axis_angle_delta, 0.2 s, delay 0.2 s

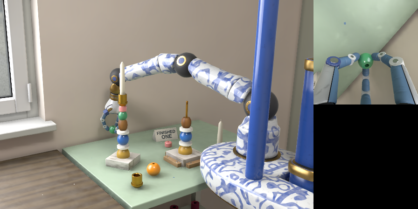R 712 206 72, 20 1 -98, 98 8 20, 33, tips 0 -24 146, 20 12 146, -22 12 146. Base. Camera -719 966 613, 79 -55 -26, -57 -82 1

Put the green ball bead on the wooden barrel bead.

position: -7.0 -3.5 5.9; rotation: 0.11 0.99 -0.10 0.4; gripper: 1.7; thumb: 0.0 1.2 -0.5; index: -1.5 -0.8 -0.7; middle: 1.6 -1.0 -0.8
base: 0.0 0.0 0.0
